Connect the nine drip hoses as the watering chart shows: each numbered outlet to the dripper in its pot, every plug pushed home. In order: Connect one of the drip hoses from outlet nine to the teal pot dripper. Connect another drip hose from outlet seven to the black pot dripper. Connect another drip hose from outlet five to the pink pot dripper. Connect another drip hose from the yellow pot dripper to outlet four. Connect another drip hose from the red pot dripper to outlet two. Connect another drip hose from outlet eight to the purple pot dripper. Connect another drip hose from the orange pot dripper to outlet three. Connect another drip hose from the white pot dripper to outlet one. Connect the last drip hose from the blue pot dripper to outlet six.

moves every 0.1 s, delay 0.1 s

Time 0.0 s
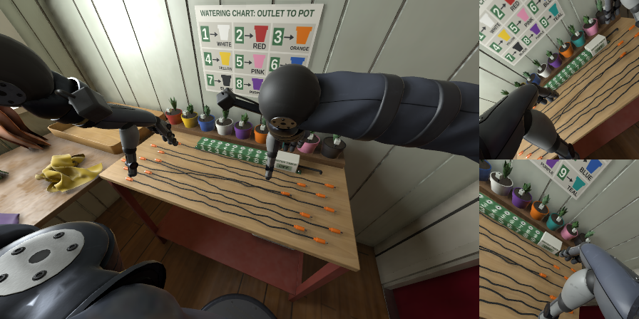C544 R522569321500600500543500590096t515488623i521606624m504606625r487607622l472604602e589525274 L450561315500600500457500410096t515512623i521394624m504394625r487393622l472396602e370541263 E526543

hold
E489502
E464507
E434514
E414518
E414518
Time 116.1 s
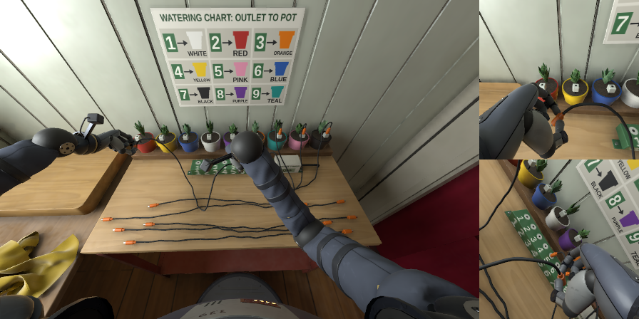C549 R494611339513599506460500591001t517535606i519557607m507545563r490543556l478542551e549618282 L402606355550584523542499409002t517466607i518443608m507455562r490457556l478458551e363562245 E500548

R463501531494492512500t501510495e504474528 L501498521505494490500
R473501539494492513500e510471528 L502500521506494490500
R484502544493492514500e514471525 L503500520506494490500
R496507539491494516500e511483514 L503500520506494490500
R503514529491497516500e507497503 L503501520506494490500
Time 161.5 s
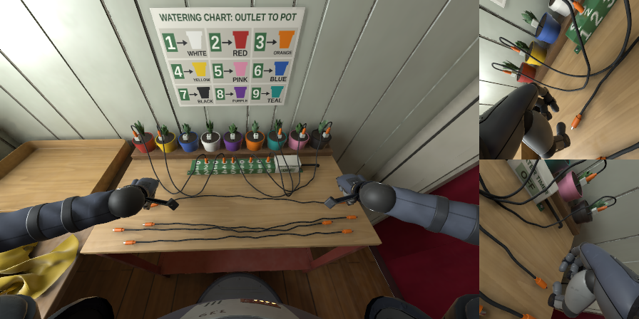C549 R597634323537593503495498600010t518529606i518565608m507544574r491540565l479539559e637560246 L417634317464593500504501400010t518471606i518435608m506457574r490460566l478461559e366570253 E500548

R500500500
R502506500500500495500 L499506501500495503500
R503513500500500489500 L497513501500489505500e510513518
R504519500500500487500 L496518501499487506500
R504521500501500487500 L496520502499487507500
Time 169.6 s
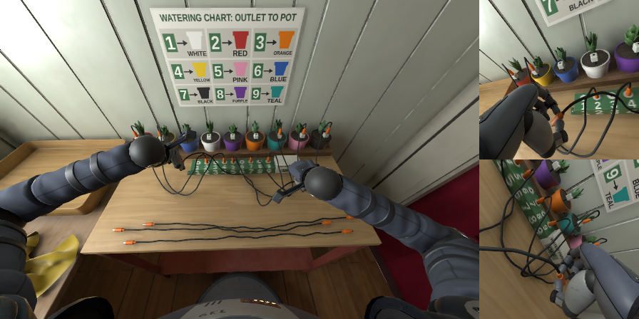C549 R550619328533594512474497596002t518534606i519558607m507545562r490543556l478542551e613598271 L447611341519597512547501412002t517465606i518442607m507455563r490457556l478458551e379577276 E500548

R462484525496492512500 L520491523507495489500
R461491526495492512500 L521492523507496489500
R462496528495491512500t500505498i501495497 L521494523507496488500
R465498532494491513500t500506498i501494497 L521496522507496489500
R470499536493491514500t501507497i502493496e474504515 L521497522508496489500t500494498i501506497e515509510
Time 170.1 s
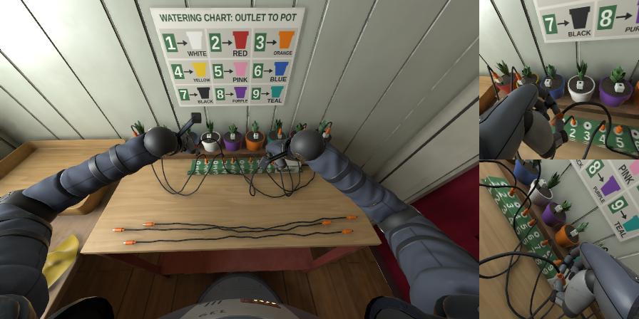C549 R528611341510599506459499591002t517534606i518558607m507545562r490543556l478542551e598600285 L459606355539588526555501417002t517465606i518442607m507455563r490457556l478458551e386583282 E500548

R481501541494491514500t501508496i501492495 L521498523508495489500t500496498i501505497
R491503543494492514500t502509496i502491495 L521499523508495489500t500495498
R499508536493494514500i502490495 L522500523509496489500
R503516525492496515500t501510496 L522501523509496490500
R505522514492498516500 L522502522509495490500t500494498i501507497
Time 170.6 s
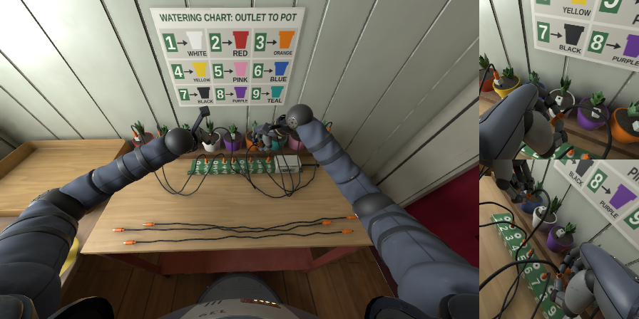C549 R517612362484598491445499584001t518535606i519557607m507545562r490543556l478542551e587599293 L472605369553574542562501422002t517465606i518442607m507455563r490457556l478458551e396589287 E500548

R506525507492499515500 L522503522508495490500t501493497i502508496e523514507
R505524503492500515500t502508496i501491495 L521504521508495491500t501492496i502509495e522511507
R504522502491500515500t502507497i501492496 L519505520508496492500t502490495e523512505
R504519502492500514500t501504498i500495497r500501499 L517506518506496493500t502489495i502510493
R504516502493500513500t501506498i500494497 L515506516505496494500
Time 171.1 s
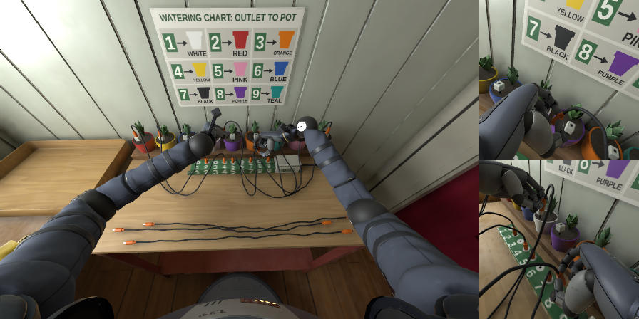C549 R518624366457587474444497583001t518535606i520557608m507545562r490543556l478542551e584605289 L484606382560556557569501427001t516465606i519442608m507455563r490457556l478458551e408597291 E500548

R503514501493499512500t500505498 L513507514505497495500
R502512501494499510500i501495498 L511507511504497496500i499510494
R502509501495500508500 L508506509503498497500t501494498i498507496
R502507501496500506500t501505498 L507505507503498498500t502497499i499505497r499500499
R501504500498500504500
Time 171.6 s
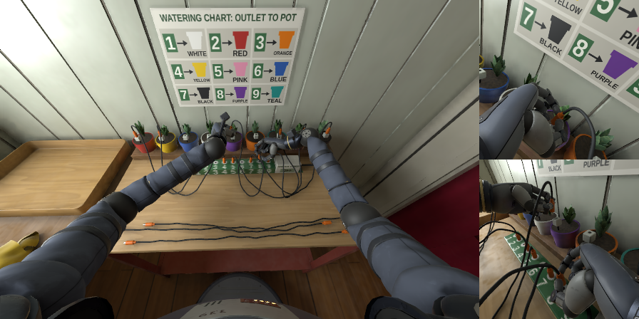C549 R519631366441572464444495583001t517535606i519557608m507545562r490544555l478542551e581607288 L491610390561546565572501431001t516465606i519442608m507455563r490457556l478458551e418602292 E500548

L501501500500500500500t501496498
hold
hold
hold
hold
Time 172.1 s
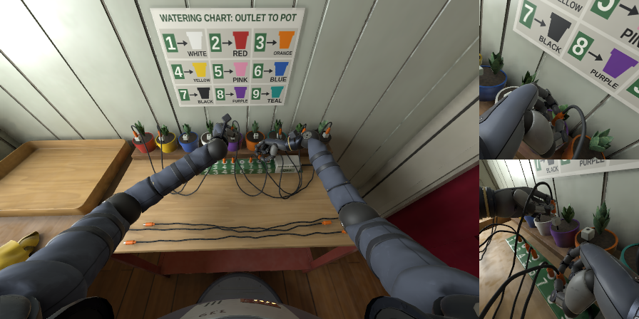C549 R519631366438569463444495583002t517534606i519557608m507545562r490544555l478542551e580608288 L492610391561545566573501432002t517465606i519442608m507455563r489457556l478458551e420603292 E500548

hold
R501501500
hold
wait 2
R499502500495500497500 L501503501501500498500
R498504499492500495500 L500505501501500496500
